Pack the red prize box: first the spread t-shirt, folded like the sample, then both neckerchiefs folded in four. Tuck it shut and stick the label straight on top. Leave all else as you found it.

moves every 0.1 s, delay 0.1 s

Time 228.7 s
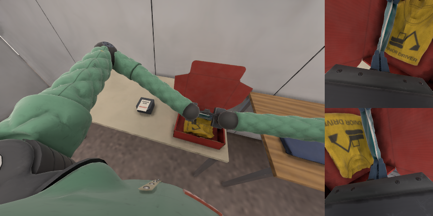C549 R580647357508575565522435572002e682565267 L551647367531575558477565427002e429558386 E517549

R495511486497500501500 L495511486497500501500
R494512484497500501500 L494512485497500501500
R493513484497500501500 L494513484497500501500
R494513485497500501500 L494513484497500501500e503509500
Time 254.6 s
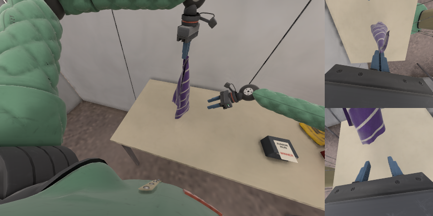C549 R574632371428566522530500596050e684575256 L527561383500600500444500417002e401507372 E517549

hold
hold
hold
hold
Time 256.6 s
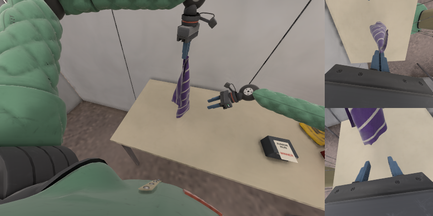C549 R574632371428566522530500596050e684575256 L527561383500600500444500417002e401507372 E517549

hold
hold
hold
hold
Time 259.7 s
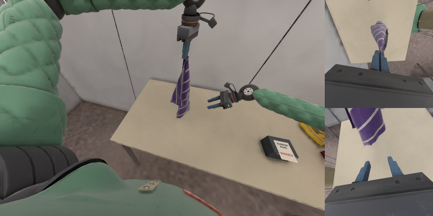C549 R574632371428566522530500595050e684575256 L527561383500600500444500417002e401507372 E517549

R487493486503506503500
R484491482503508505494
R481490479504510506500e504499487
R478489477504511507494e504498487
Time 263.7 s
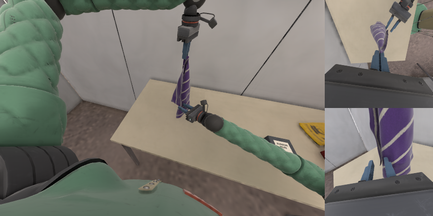C549 R529628366438525575577500564029e665627251 L527561383500600500444500417002e401508372 E517549

hold
hold
hold
hold
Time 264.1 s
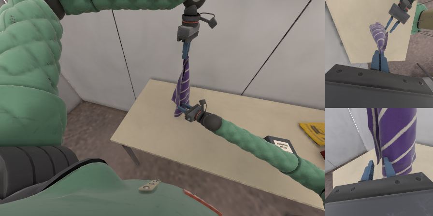C549 R528629366438525575577499564029e664628253 L527561383500600500444500417002e401508372 E517549

hold
R499499499500500500494
hold
hold
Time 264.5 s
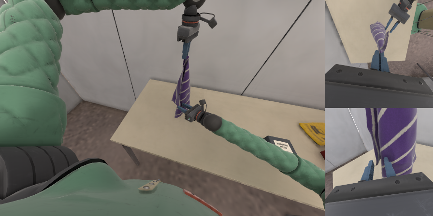C549 R528629366438525575577500564029e664628253 L527561383500600500444500417002e401508372 E517549

hold
R499498499500500500494
hold
R499499499500500500494
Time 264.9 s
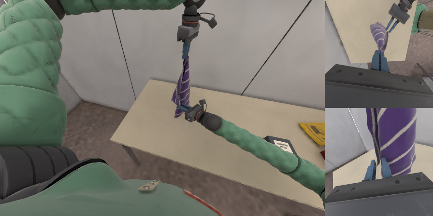C549 R528629366438525575577500564017e664628253 L527561383500600500444500417002e401508372 E517549

hold
R499499499500500500497
hold
R499499499500500500497
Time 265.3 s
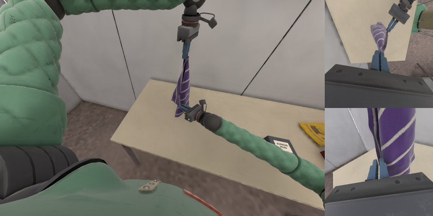C549 R528629366438525575577500564006e664628253 L527561383500600500444500417002e401508372 E517549

hold
hold
hold
R500498499500500500497
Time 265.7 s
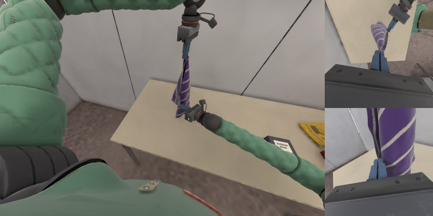C549 R528629366438525575577500564001e664628253 L527561383500600500444500417002e401508372 E517549

hold
hold
R499499499500500500504
hold
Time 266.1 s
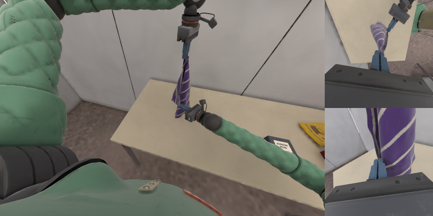C549 R528629366438525575577500564001e664627253 L527561383500600500444500417002e401508372 E517549

hold
hold
hold
hold
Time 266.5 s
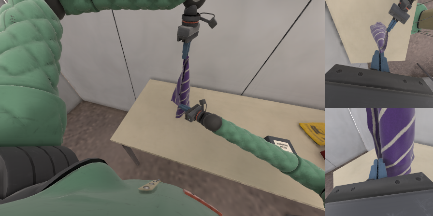C549 R528629366438525575577500564001e664628253 L527561383500600500444500417002e401508372 E517549

hold
hold
R503498499499499498500 L499500500
R508498499498498496500 L498501500500499500500
R514497499497498495500 L498503501500498500500
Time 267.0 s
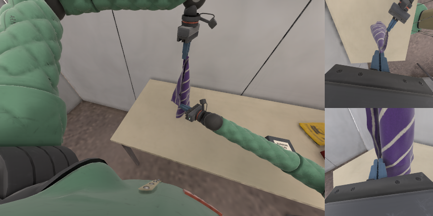C549 R529629366438526574577500564001e665626253 L527562384500600500444500417002e401508372 E517549

R518496498495497493500 L497504502500498499500
R522496497494496491500 L497506503500498499500
R525495498493495490500 L496507504500497500500
R525494499493495489500e522437513 L496507504501497500500
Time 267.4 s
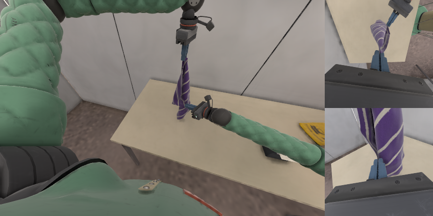C549 R537628366438537570574496567001e674609256 L526564385501600500446500416002e400509372 E517549

R525493499493495489500 L496506504501497500500
R524492499493495489500 L496506504500497500500
R522492499493496490500 L496506504500498500500
R522492500493496490500 L495507504500498500500e502504502
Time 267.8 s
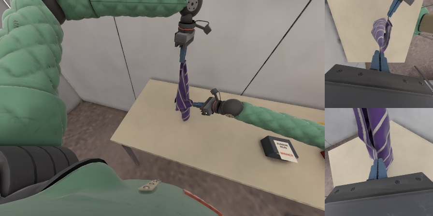C549 R548625366441553561568492573001e682585258 L525568387500600500450500413002e399511373 E517549

R522491501493495489500 L495507504500497500500
R522488501492495489500 L496507504500497500500
R520487501492495489500 L496507504500497500500
R519487502493495489500 L496507504500497499500
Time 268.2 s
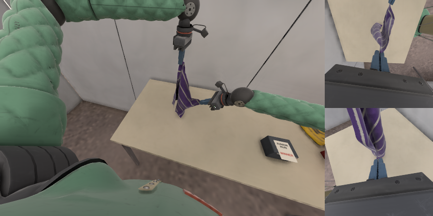C549 R560621366447569549561491579001e685568259 L524572390500600500454500411002e398512373 E517549

R518486503493496489500 L495507504500497499500
R517485503493496489500e496477514 L495507504500497500500
R516484504493495489500 L496506504500497500500
R516482504493495489500 L496507504500497500500
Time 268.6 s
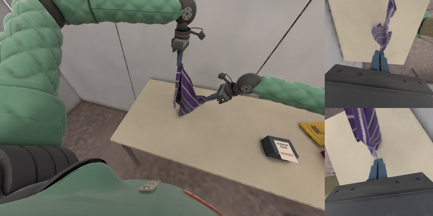C549 R567616368455580539554490583001e685557262 L522575392500600500457500410002e397514373 E517549

R515481505493496489500 L496507504501497500500e503503503
R514482505493496490500 L496507504501498500500
R513481506493495490500 L496506504500498500500
R510481506493495490500 L496507503500497500500
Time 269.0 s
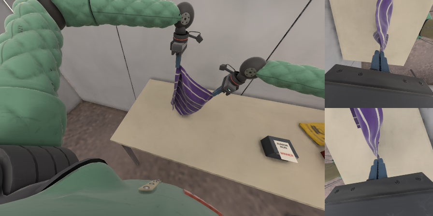C549 R575608370467591526546492588001e683549266 L521579394500600500461500408002e396515373 E517549

R510479507493496489500 L496507504500497500500
R509479507494496489500 L495507504500497500500
R508478507493495489500 L495507504500497500500
R507477508493495489500 L496507504500497499500
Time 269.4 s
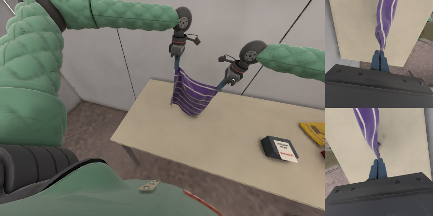C549 R580599373481597514539494592001e679541273 L520583396500600500466500406002e396517373 E517549

R505477509494496489500e483479526 L496507504500497499500
R503479508494496491500 L496506503500498500500
R503481507494496492500 L497504502500498500500
R503485505496497493500 L498503501
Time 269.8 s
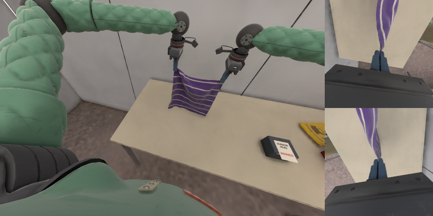C549 R582592377493600505532498595001e673532282 L519586398500600500469500405002e395519373 E517549

R501490503498498495500 L499502501501499500500
R501494501
hold
R500498498500500500500
